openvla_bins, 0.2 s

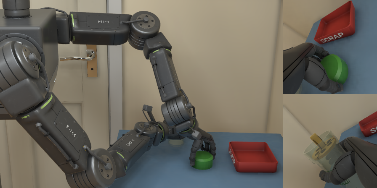R 121 85 1456, 11 -18 98, 99 4 -11, 24, tips 13 16 103, 17 55 104, 4 51 104, -10 58 101, -22 67 91. L 181 196 1318, -1 94 35, -81 20 -56, 64, tips 12 -4 105, 18 -80 106, 4 -80 105, -11 -75 102, -24 -76 91. Base. Camera 1466, 1 -94 -34

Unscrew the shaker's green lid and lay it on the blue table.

128 128 128 128 128 128 30 128 128 128 128 128 128 128 128 128 128 128 128 128 127 128 129 114 124 129 128 128 214 128 130 128 128 126 128 128 127 128 128 126 128 128 126 127 128 128 128
